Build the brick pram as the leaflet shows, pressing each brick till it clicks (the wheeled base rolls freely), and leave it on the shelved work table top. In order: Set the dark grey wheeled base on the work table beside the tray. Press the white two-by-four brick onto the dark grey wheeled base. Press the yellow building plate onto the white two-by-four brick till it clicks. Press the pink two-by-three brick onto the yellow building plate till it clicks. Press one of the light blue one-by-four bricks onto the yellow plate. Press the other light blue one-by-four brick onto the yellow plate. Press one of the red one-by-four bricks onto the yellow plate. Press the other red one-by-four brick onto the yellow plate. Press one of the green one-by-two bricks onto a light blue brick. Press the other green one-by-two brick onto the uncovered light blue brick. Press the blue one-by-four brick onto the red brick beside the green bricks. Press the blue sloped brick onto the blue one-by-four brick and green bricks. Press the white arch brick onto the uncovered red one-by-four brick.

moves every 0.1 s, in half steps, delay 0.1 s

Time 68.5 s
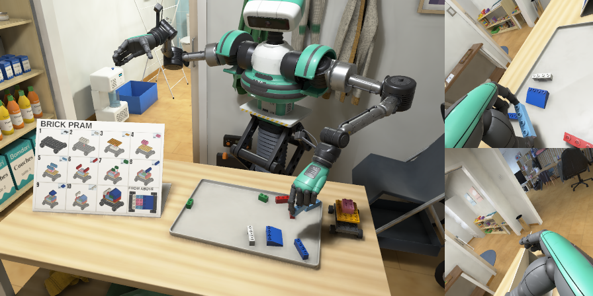C529 R424574540506535406400504495096t515488623i521606624m504606625r487607622l472604602e442604657 L565655446500600500566500575038t515490624i515418625m507455562r490457556l478458551e648587517

L603482517501466499500
L603482517501466499500e539456564
L603482517501464499500t502472495i504527495e535462566
L600482517501466499500t502473496i504526496
L594484514501468499500t501474496i503525496
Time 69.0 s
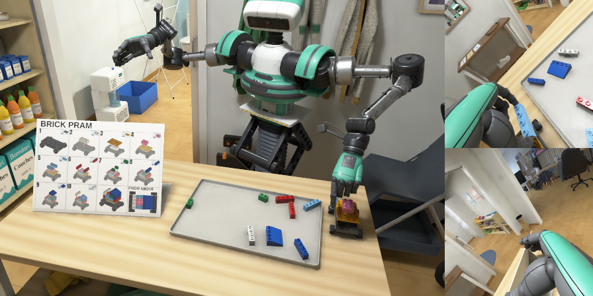C529 R424574540506535406400504495096t515488623i521606624m504606625r487607622l472604602e442604657 L592651451500600499539501592038t515490624i515418625m507455562r490457556l478458551e658575534

L577502512501474501500
L557522508501480501500t501473496i502526495
L530540505501490499500
L510544501
L500536500
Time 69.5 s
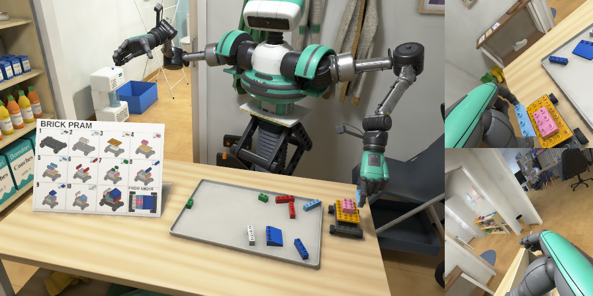C529 R424574540506535406400504495096t515488623i521606624m504606625r487607622l472604602e442604657 L607655454500600500522500598038t515490624i515418625m507455562r490457556l478458551e659572539

L500524500t502472495i503526495
L500512500
Lt502471495i503527495
Lt502470495i502529494
Lt502469495
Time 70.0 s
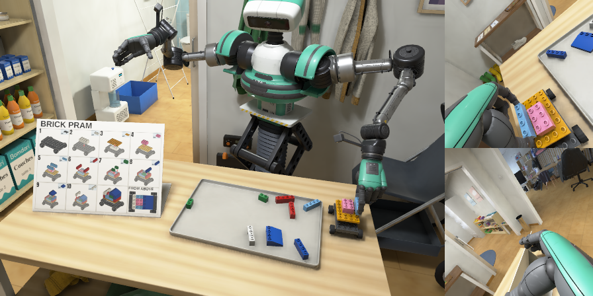C529 R424574540506535406400504495096t515488623i521606624m504606625r487607622l472604602e442604657 L607659453500600500522500597038t515490624i515418625m507455562r490457556l478458551e659573537

L500500500500498500500i503529494
L499502501499498501500t502470495i504528495
L495504503499498501500t502471495
L496506502
L497508500
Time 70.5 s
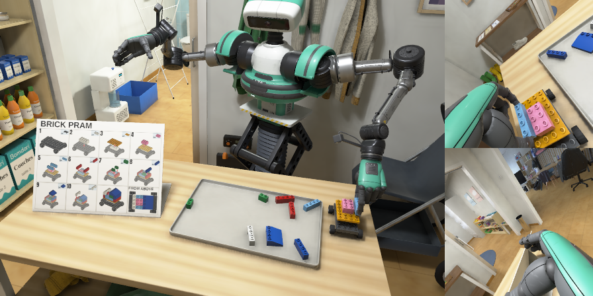C529 R424574540506535406400504495096t515488623i521606624m504606625r487607622l472604602e442604657 L606660454500600499521501598038t515490624i515418625m507455562r490457556l478458551e659574537

L500508500
L500508500
hold
hold
hold
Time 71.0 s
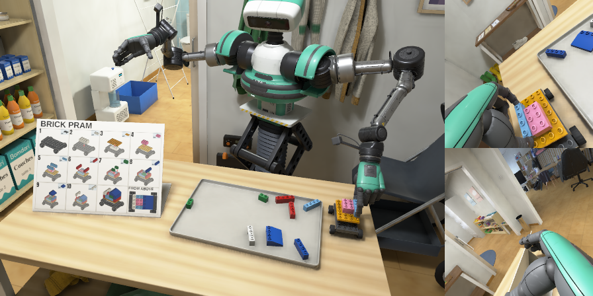C529 R424574540506535406400504495096t515488623i521606624m504606625r487607622l472604602e442604657 L606662454500600499521501598038t515490624i515418625m507455562r490457556l478458551e659574536

hold
hold
L500508500
L500512500
L500518500
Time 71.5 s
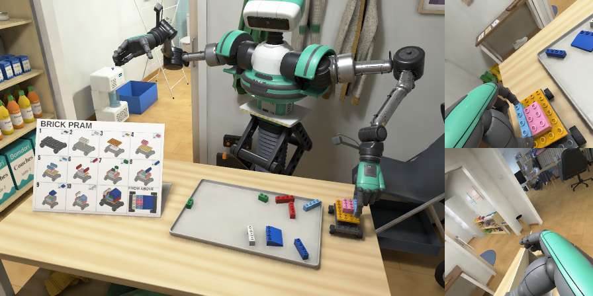C529 R424574540506535406400504495096t515488623i521606624m504606625r487607622l472604602e442604657 L606662454500600499521501598038t515490624i515418625m507455562r490457556l478458551e659575536

L500522500
L500524500
L500526503
L500526503t503470495i503529494
hold
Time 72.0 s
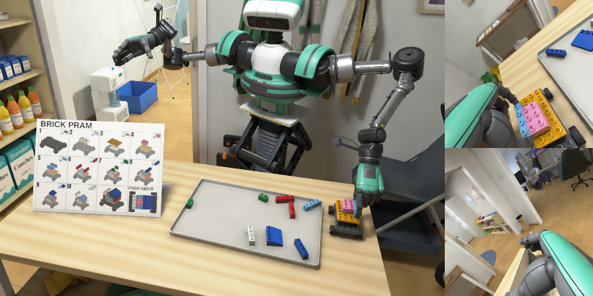C529 R424574540506535406400504495096t515488623i521606624m504606625r487607622l472604602e442604657 L606663453500600498521502598038t514490624i515418625m507455562r490457556l478458551e659575535

L501516501t503469495i503530494
L501510501
L501508501
hold
hold
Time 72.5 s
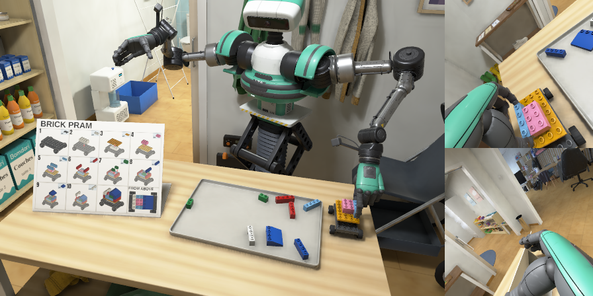C529 R424574540506535406400504495096t515488623i521606624m504606625r487607622l472604602e442604657 L606663454500600499521501598038t514490624i515418625m507455562r490457556l478458551e659575536

L501504501t502477497i502522497
L501502501t501492500i501508500
L501500501t500501500i500499500
Lt500501500i500499500
L500500503t500501500i500498500
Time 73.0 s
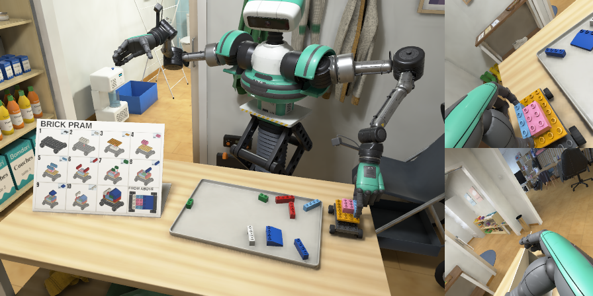C529 R424574540506535406400504495096t515488623i521606624m504606625r487607622l472604602e442604657 L606663454500600499521501598041t514492624i515416625m507455562r490457556l478458551e659574536

L500498503t500502500i500498500
L501492501t500505500i500495500m500500502r500501501l500501501
L500480500t500507500i500492500m500501506r500503503
L500462500t500505500i500494500m500502507r500502506l501502505
L496450502500502500500m500501507l501501504e507490519
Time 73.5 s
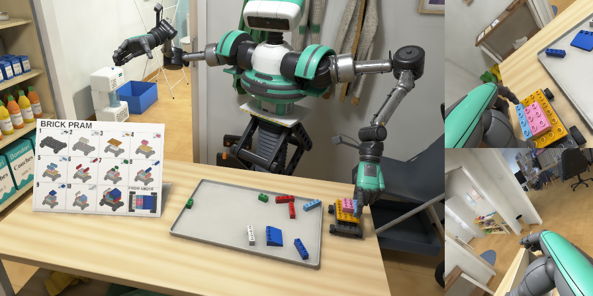C529 R424574540506535406400504495096t515488623i521606624m504606625r487607622l472604602e442604657 L606660454500600499521501598051t514498624i515409625m507456567r490460558l478459552e659573538

L482456514500514500500m500500505
L467474525500526500500m500499504r500500502l501501503
L457502531500534500500r500500502
L452520533500538500500r500500502l500501502
L451530534500540500500r500500502l500500502
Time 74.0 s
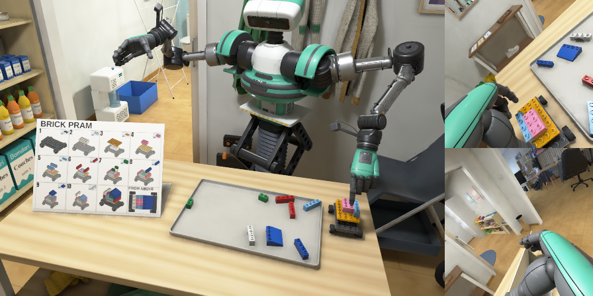C529 R424574540506535406400504495096t515488623i521606624m504606625r487607622l472604602e442604657 L599654459500600499539501592052t515499624i515407625m507456574r490460564l479461558e659571540

L450530536500540500500r500500502
L450530536501540501500
L450528536501540501500
L450530536500538500500
L451528534500538500500
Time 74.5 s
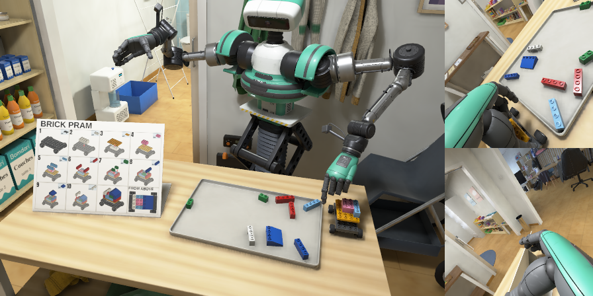C529 R424574540506535406400504495096t515488623i521606624m504606625r487607622l472604602e442604657 L586662468500600500569500572052t515499624i515407625m507456574r490460566l479461559e657573534

L457528531500534500500
L466524523500526500500
L481522515500516500500
L492518506
L499512501
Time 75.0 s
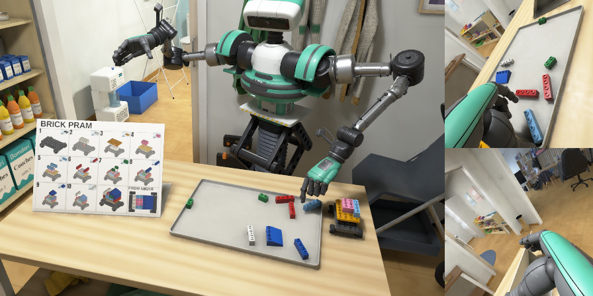C529 R424574540506535406400504495096t515488623i521606624m504606625r487607622l472604602e442604657 L578668474500600500584500554052t515499624i515407625m507456574r490460566l479461559e655577529

hold
hold
hold
L503508500t500499500i500501500
L503516500
L501522499
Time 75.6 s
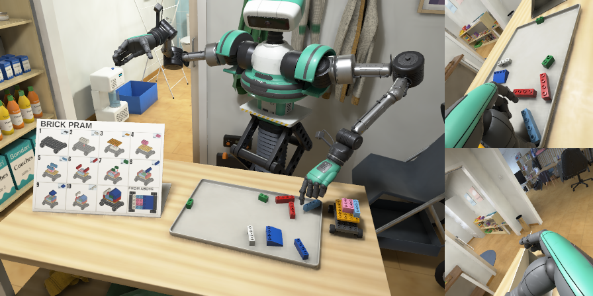C529 R424574540506535406400504495096t515488623i521606624m504606625r487607622l472604602e442604657 L578670474500600500584500554052t515499624i515408625m507456574r490460566l479461559e655577528

L497522497
L491516495
L487506491
L484500488
L484500491
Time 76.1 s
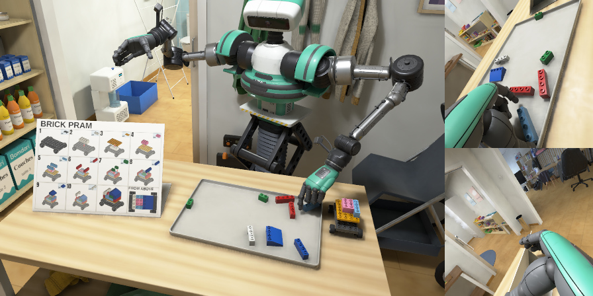C529 R424574540506535406400504495096t515488623i521606624m504606625r487607622l472604602e442604657 L576674472500600500584500554051t515499624i515408625m507456574r490460566l479461559e653580525

L490506494
L496510496
L499508499
hold
hold
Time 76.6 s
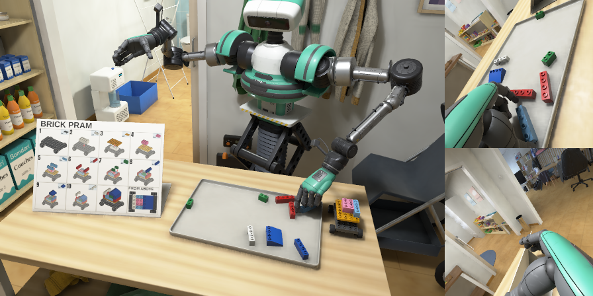C529 R424574540506535406400504495096t515488623i521606624m504606625r487607622l472604602e442604657 L574676471500600500584500554051t515499624i515408625m507456574r490460566l479461559e653582523

hold
Lt500494500i500506500
Lt500488500i500512500
Lt500492500i500506500
Lt501491500i501509500m500500499r500500499
Lt502479498i502521498m500500497r500500497l500499498
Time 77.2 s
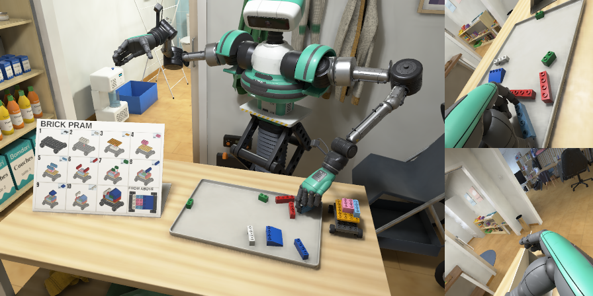C529 R424574540506535406400504495096t515488623i521606624m504606625r487607622l472604602e442604657 L574676471500600500584500554040t515491624i515416625m507456574r490460566l479461559e653582523

Lt502467494i503533493l501500497
L500496500t502466493i503534492m500500497r500500497l501499497
L500488500t502464492i503535491m500500497r500500497l501499498
L501472499500498500500m500500497l501500498
L507458495500492500500m500500497r500500497l500500498e513490522
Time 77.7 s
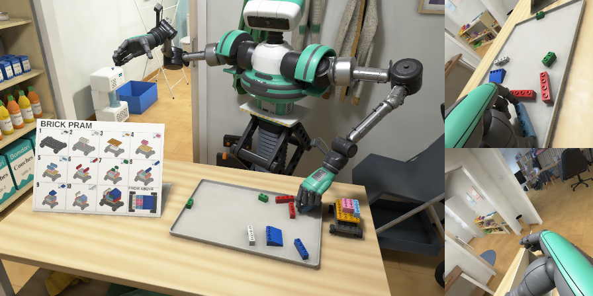C529 R424574540506535406400504495096t515488623i521606624m504606625r487607622l472604602e442604657 L574674471500600500584500554037t515489624i513418625m507456569r490460561l479460556e653581524

L515450489500484500500t502466493i505534493m500500497l500500498
L524454482500472500500t501469494i505531494m500500497r500499497l500500498
L533460475500464500500t501472495i505528495m500500497l500499498
L534466474501460501500t501474496i504526496m500500497r500499498
L535466472500460500500t501475496i503525496m500499498l500499499
